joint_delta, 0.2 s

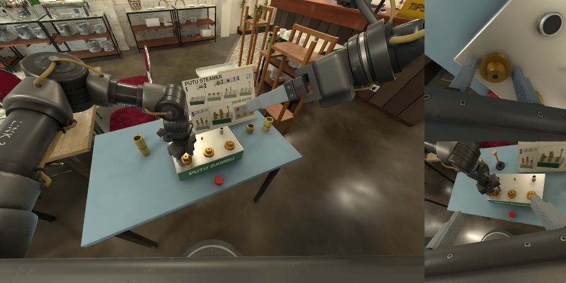R joints 147 47 -97 143 -47 11 -14, 383 -117 480, 45 58 -68, 68 -71 -16, 110. L joints 97 14 -112 103 -69 2 55, 488 110 108, 0 0 -100, 84 -55 0, 58. Torso joints 734. Base. Camera 128 0 646, 65 0 -76, -1 -100 0

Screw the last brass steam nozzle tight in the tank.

R498499499501500497500500 L489503516496484493793500 T501 B500500500
